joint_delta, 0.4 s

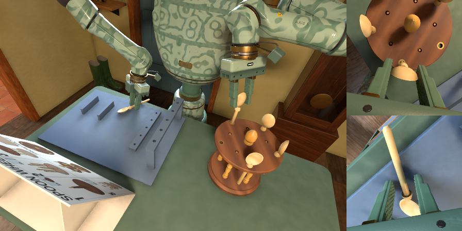R joints 91 21 -141 122 -153 70 -53, 303 -158 23, 18 -10 -98, 45 89 -1, 30. L joints 84 53 -84 135 118 -133 -5, 361 246 245, 23 25 -94, 73 -69 -1, 36. Torso joints 467. Camera 833 224 581, -68 -25 -69, -41 91 6

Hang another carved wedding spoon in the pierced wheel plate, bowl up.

R499500500499499500501500 L392497497487360538462490
